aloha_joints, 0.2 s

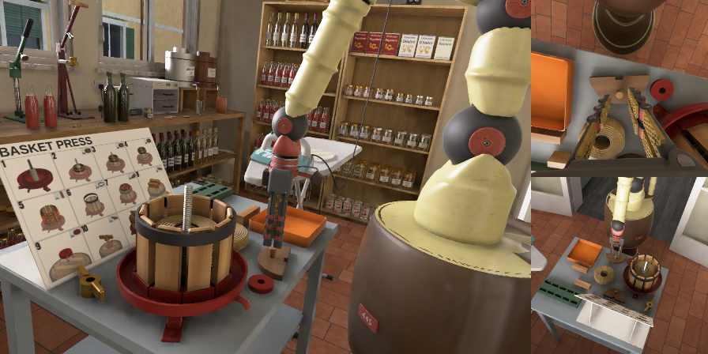R joints 42 1 46 113 0 19 -10, 314 -251 77, 0 -1 -100, 52 85 0, 36. Torso joints 255. Base. Camera 644 467 460, -36 -89 -29, -93 34 11
[0.725, 0.020, 0.802, 1.978, -0.005, 0.331, -0.169, 0.27, 0.255, 0.000, 0.000, 0.000]

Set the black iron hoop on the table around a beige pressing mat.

[0.711, -0.038, 0.754, 2.006, -0.004, 0.410, -0.146, 0.19, 0.255, 0.000, 0.000, 0.000]
